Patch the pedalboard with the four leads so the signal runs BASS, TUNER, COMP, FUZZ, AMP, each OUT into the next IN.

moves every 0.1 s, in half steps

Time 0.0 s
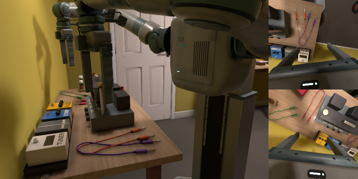C516 R411532496500600500555500417128e468459559 L472541376500600500555500417128e526486312

R503498500 L503498500
B496497499
B487490496
B474481492
B463473488
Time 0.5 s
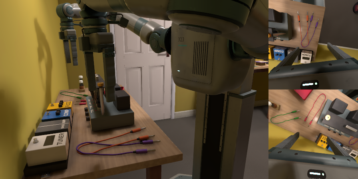C516 R414532506500600501554500416128e472459567 L473542385501600501554500416128e526486319

B456468485
B453467485
B455468486
B462473488
B473480490
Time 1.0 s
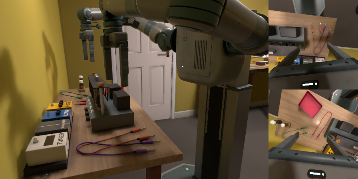C516 R429532542500600499549500413128e488459598 L482541419500600499549499413128e531486348

B485489494
hold
hold
hold
hold
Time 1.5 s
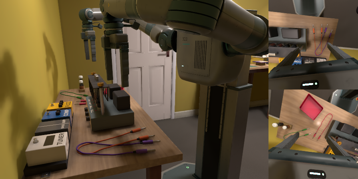C516 R429532544500600500549500413128e491459603 L481541420501600500549500413128e531486353

L506494508
hold
hold
hold
hold
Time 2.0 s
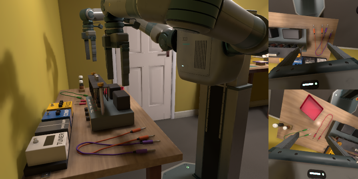C516 R430532545500600500549500413128e492459604 L482541421500600500549500413128e531486353

hold
hold
hold
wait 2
R504496502
R505496506500502500500
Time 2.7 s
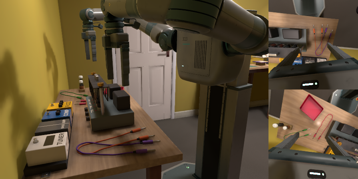C516 R430532545500600500549500413128e492459604 L482541421500600500549500413128e531486353

R506496511500504500500
R507496515498504501500
R507496518498506501500e512504511
R508496519497506500500e512504511
R511496522497506500500e512504511
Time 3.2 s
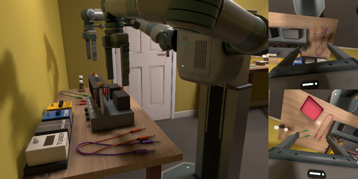C516 R430532549500600499546499411128e494461607 L482541421500600500549500413128e531486353

R512496524497506500500
R513496525497508500500
R515498527496508498500
R515500527496510498500e517516517
R515502527496510498500
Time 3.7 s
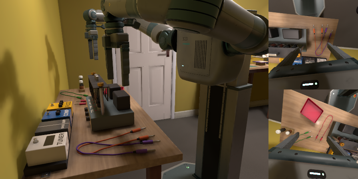C516 R432532554501600496541496409128e498465612 L482541421500600500549500413128e531486353

R516502528496510498500
R517504527496508498500
R519506526495508497500
R519508523495508497500
R518510519492508496500e512536521
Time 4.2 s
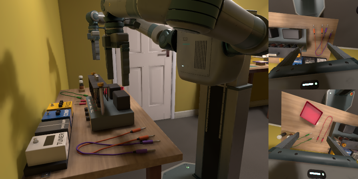C516 R435533560502600491534491406128e502471617 L482541421500600500549500413128e531486353

R518512516492508496500e511538519
R519514513492506496500e508546519
R517516512493506495500e502546514
R515516506493504495500e497550513
R516518500492504494500e496550511
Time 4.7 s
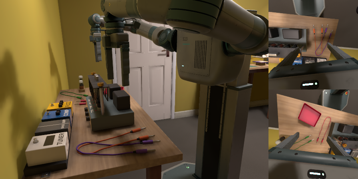C516 R438537563505599485529484406128e505479621 L482541421500600500549500413128e531486353

R515518496492502494500e496554511
R514518491492502494500e491556508
R511516488493502495500e484556503
R509516482493500495500e483556501
R506516479493500495500e476556496
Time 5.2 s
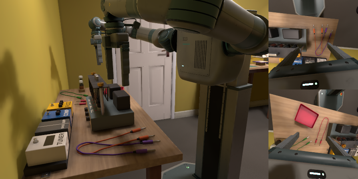C516 R440541561508597479527478406128e504489623 L482541421500600500549500413128e531486353

R502514475495498497500e474552493
R500512472496498495500e467546488
R500510469497496497500e466540487
R500508466497496497500e463536484
R499506464497496497500
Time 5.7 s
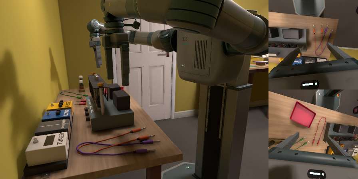C516 R440544555512596476528474408128e499498621 L482541421500600500549500413128e531486353

R496502464500496497500
R495498463502494499500
R492494462502494499500e457522473
R493492464503494500500e460512474 Le498500504
R492490462503494500500e459506472 Le498500504
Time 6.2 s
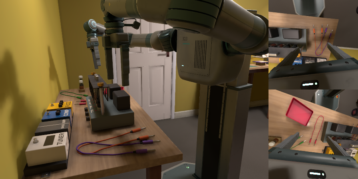C516 R438544548514596477531474409128e491503616 L482541421500600500549500413128e531485353

R491488464504496502500e459504469
R488484461507496502500e455500465
R485482460508496504500e455492465 Le500500500
R485484463509498505500e457490463
R485482463509498505500e459488464
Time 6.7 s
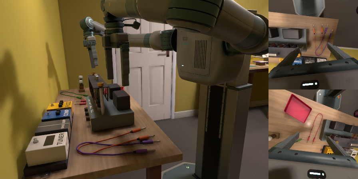C516 R435542540513598482534479408128e483503610 L482541421500600500549500413128e531485353

R483480464509500505500e459486464
R482480466511500507500e462480464
R482482468511502507500e465474464
R481480471511502507500e468478467
R483480473511502507500e470474467
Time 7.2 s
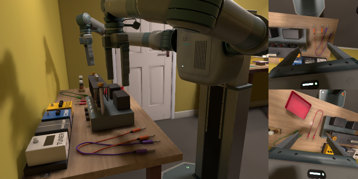C516 R431538533509599490534487407128e476498603 L482541421500600500549500413128e531485353

R484480474509502508500e472478469
R485480476509504508500e477474472
R486480480509504508500
R489482483509504508500
R490484485506502508500
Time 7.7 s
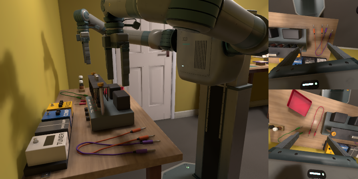C516 R427535528504600497532496406128e471494597 L482541421500600500549500413128e531485353

R493486488505502506500e487482482
R494488492504502505500
R498490494
R499492496503500503500
hold
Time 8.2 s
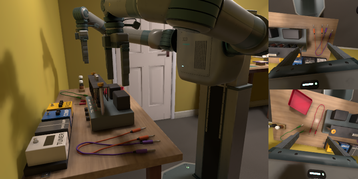C516 R426533526500600500532499405128e469491595 L482541421500600500549500413128e531485353

hold
R504496499500500500500
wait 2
R502498499
R499506493500500500468 L498502494500500500468
R497522481 L486506486500504500500
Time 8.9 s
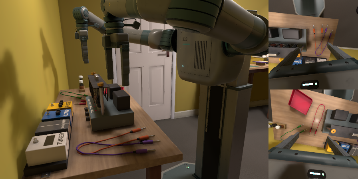C516 R425533526500600500532500405114e469491594 L482541421500600500549500413128e531485353

R492544465500502500460 L465518477501506502460
R488568448500502500460 L443536475501510502460
R482584434500502500460 L421558477500510500460
R481594427500500500460 L405576485500512500460
R484598425500500500467e461520447 L397588495498512501460
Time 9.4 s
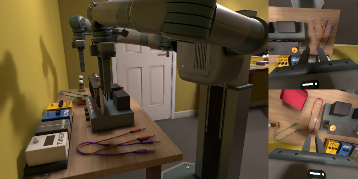C516 R422547515501600500531500405016e464494588 L469550417501600500543500410019e527492356

R489602424e461524444 L394594507500512503481
R499602423e464524444 L401596525500512503500
R510604421 L413598549500512503500
R518602428 L431596567500512503500
R520598437 L452592574500512503500
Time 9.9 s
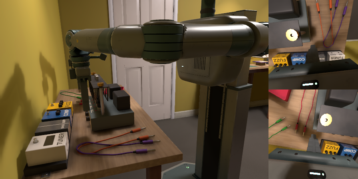C516 R422570499501600501531500405000e457500576 L448571423501600501535500406000e516505372

R517590455 L471584563500510503500e470548567
R513578471 L488574539
R507556486 L497556518
R505532493 L501532504500500503500
L501512502
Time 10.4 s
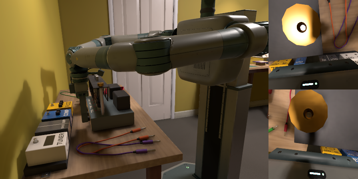C516 R424586493501600501531500405000e454506572 L444586431501600500531500405000e512513380

hold
hold
hold
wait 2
R504494499 L504496499
L506494498
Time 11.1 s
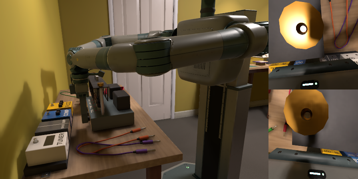C516 R424586493501600500531500405000e454506572 L444586431500600500531500405000e512513380

hold
L504496499
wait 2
R513496503 L513498503
R522496505 L522498505
R530496509 L531498506
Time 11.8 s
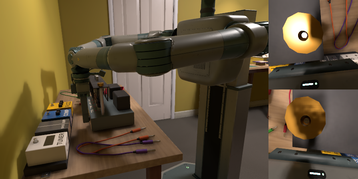C516 R425586493501600500531500405000e454506572 L446586431500600500531500405000e513513379

R533498509 L533498509
R535498510500500500500 L536498509
R544498513 L544498513
R552498516 L553498513
R552498516 L551498515
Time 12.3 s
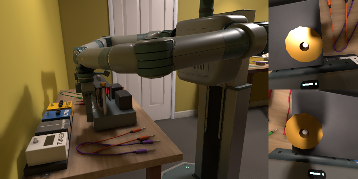C516 R430585494499600499531500405000e456506576 L450586433499600500532500405000e514513375

R546498514 L546498514
R541498512 L541498512
R536498512 L535498510e503498495
R532498510 L530498509
R521496506 L521496506
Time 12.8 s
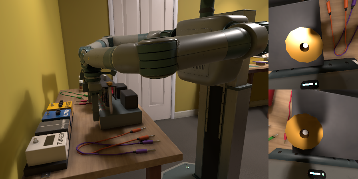C516 R435585496499600499531500405000e458507579 L456586435499600500531500405000e516513373

R510492502 L510492502
R500482500 L500480500
R493470498 L493470498
R492468496 L492468496
hold
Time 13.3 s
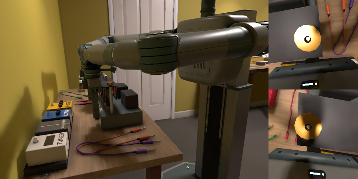C516 R435582497500600500531500405000e458505578 L455582435500600500531500405000e515511374

hold
L499500498
hold
hold
R503508500 L503508500
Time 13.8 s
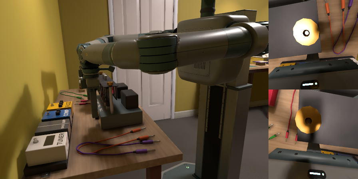C516 R434581496500600500531500405000e457505578 L454582434500600500531500405000e515511374

R503520500 L503520500
R510524502 L510524502
R519518505 L518518503
R528508508 L525508505
R530502509e505496509 L529502507
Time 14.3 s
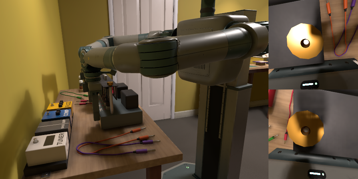C516 R436585497500600500531500405000e458507579 L456585435500600500531500405000e516513373

R532500507 L529500507
R533500509 L532500507
R529498507 L528498505
R519494505 L518494503
R500482500 L500482497
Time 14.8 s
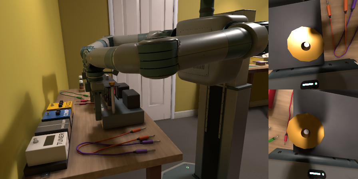C516 R438585497499600499531500405000e458506580 L458585435499600500531500405000e516513372

R489470496 L486470496
R488468495 L485470494
hold
hold
hold
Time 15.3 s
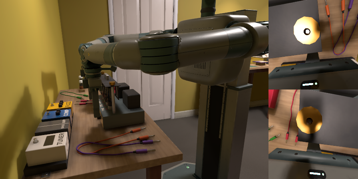C516 R436582497500600500531500405000e458505579 L456582435500600500531500405000e515511374

hold
R503496500
R499494493500492500510 L504490492500508500510
R495488481500476500507 L501478476500524500508
R491482464501454502511 L503462456500546500518
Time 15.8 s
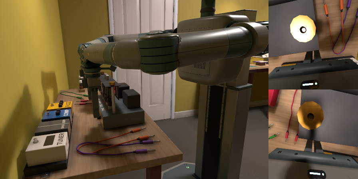C516 R436581496500600500535500406004e457505578 L456581434500600500526500404006e516510373

R487474446501434502500 L509450438500568500500e521466459
R486470436500418500510e470486436 L519446429500584500513
R488468429500406500500e471486433 L534452428500596500500
R492470428498400501510e473482434 L549466436500604500513
R501476429498398501500 L560482447500608500500
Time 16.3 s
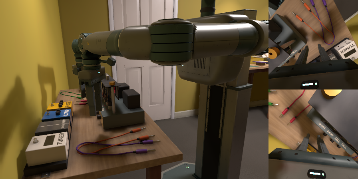C516 R433576483500600500582500442034e452502565 L460571420500600500467500406044e522504361

R508478431498396501504 L566494461500608500506
R513482432500396500500 L572504471500608500500
R519486435500394500500 L573512478500608500500
R523490434500394500500 L576518481500610500500e537510457
R524492436498394501500e486494439 L574520483500610500500
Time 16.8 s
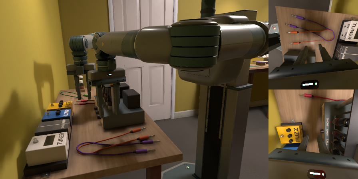C516 R435572468501600500599499516038e448501553 L475572414500600500409500459050e532505350

R527494436498396501500 L574520486499608498500
R529494437498396501500 L574520486499608498500
R533496439500396500500 L572522487499608498500
R535498439500394500500 L572522487500608500500
R542502441500396500500e493502441 L572522487502608499500
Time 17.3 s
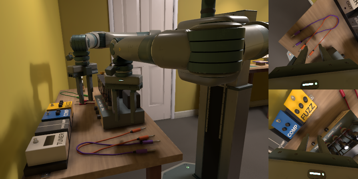C516 R441572455501600500559500580038e445501540 L490577411500600500407500537050e540508342

R545504445498400501500 L569520487502604499500
R546504449498406501500 L565518488500598500500
R541504458498420501500 L555516491500584500500e527506480
R533504468500436500500 L545514494500568500500e521502485
R523504478500456500500 L530508496500546500500
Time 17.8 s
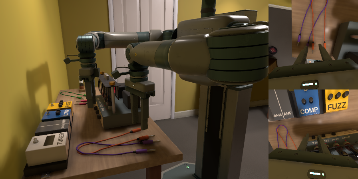C516 R450573445500600500498500600038e445501530 L503581408500600500451500587050e547509337

R514502489500476500500 L519504497500526500500
R506500495
hold
hold
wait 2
R501498502 L500498500
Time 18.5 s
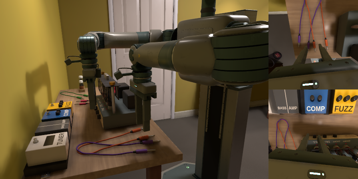C516 R451573443500600500488500599038e445501528 L505582408500600500461500592050e548510336

L500498503
R501500502
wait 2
R501498502
hold
L503504500500500500476
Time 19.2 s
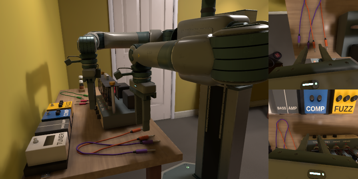C516 R451574444500600500488500599038e445501528 L504582408500600500461500592050e548510336

L503524503500502500500
L502546506500506500500
L504562507
L502562506500504500500
L503552503
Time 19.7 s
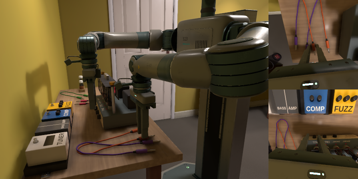C516 R451574444500600500488500599038e445501528 L505592409500600500464500593026e548516337

L503536503500502500500
L503522500
L502516499500500500474
hold
hold
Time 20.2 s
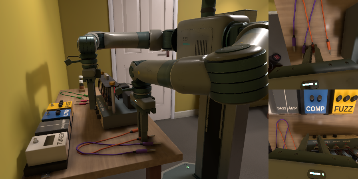C516 R451574444500600500488500599038e445501528 L505596410501600500464500593012e547519337

hold
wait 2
L502478499500502500500
L505456493500506500500
L518442475500520500500
L536444452500538500500
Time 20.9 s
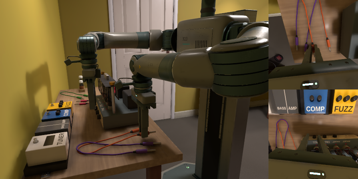C516 R451574444500600500488500599038e445501528 L506590407500600500471500596012e549515336

L552464428500558500500
L559488417500566500500
L548522432500554500500
L531546456500534500500
L516552482
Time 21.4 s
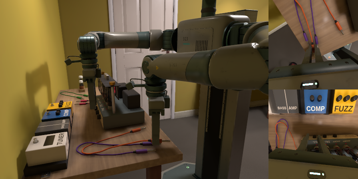C516 R451573443500600500488500599038e445501528 L515591394500600500507500600012e565513326

L506542495
L503524500
hold
L500512503
hold
